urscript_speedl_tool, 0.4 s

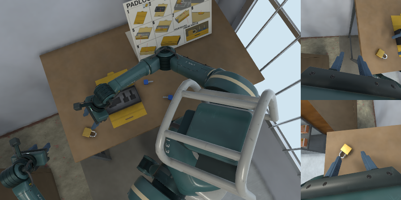R -253 955 197, -44 84 -32, -56 2 83, 60. L -429 916 79, -7 87 50, 99 0 13, 42. Base. Camera 1030, 1 96 29, 100 -1 0

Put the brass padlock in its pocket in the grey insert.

speedl(in_tool([0.043, -0.027, 0.041, -0.61, 0.00, 0.92]), a=5) # right
rq_move(115) # right
speedl(in_tool([0.000, 0.000, 0.000, 0.00, 0.00, 0.00]), a=5) # left
rq_move(159) # left
set_base([0.000, 0.000, 0.000])
